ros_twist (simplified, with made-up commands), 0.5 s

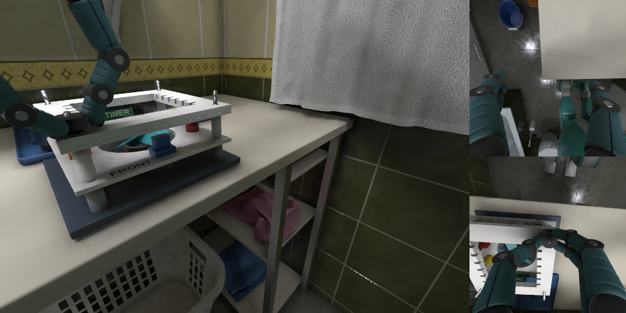R 385 -68 851, 0 -1 -100, -20 98 -1, 13, tips 0 -15 145, 12 15 146, -12 16 146. L 382 268 904, 0 0 -100, 0 -100 0, 126, tips 0 75 145, 12 -74 147, -12 -74 147. Base. Head -40 26. Camera 160 -59 896, 69 -58 -44, -64 -77 0

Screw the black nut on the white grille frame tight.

right_twist: {linear: {x: -0.003, y: 0.000, z: 0.000}, angular: {x: -0.01, y: 0.00, z: -2.14}}
right_gripper: {position: 0.000}
right_thumb: {thumb_x: 0.000, thumb_y: 0.001, thumb_z: 0.000}
right_index: {index_x: 0.000, index_y: 0.002, index_z: 0.001}
right_middle: {middle_x: 0.000, middle_y: 0.000, middle_z: 0.000}
left_twist: {linear: {x: 0.000, y: 0.000, z: 0.000}, angular: {x: 0.00, y: 0.00, z: 0.00}}
left_gripper: {position: 0.126}
left_thumb: {thumb_x: 0.000, thumb_y: 0.000, thumb_z: 0.000}
left_index: {index_x: 0.000, index_y: 0.000, index_z: 0.000}
left_middle: {middle_x: 0.000, middle_y: 0.000, middle_z: 0.000}
cmd_vel: {linear: {x: 0.000, y: 0.000}, angular: {z: 0.000}}
head: {pan: 0.00, tilt: 0.00}
